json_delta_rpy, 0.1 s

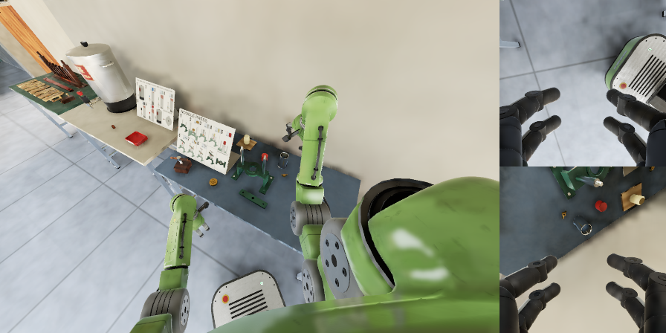R 507 -377 421, 43 -25 -87, 89 26 37, 56, tips 18 -36 147, 18 36 147, -18 36 147, -18 -36 147. L 442 120 39, 0 0 -100, -87 -48 0, 52, tips 18 34 147, 18 -34 146, -18 -34 146, -18 34 146. Base. Head -19 52. Camera 103 -26 873, 58 -20 -79, -33 -94 0

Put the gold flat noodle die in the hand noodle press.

{"right": {"position": {"x": 0.0, "y": 0.0, "z": 4.0}, "grip": 0.45}, "left": {"position": {"x": -0.1, "y": -0.2, "z": 3.6}, "grip": 0.42}}
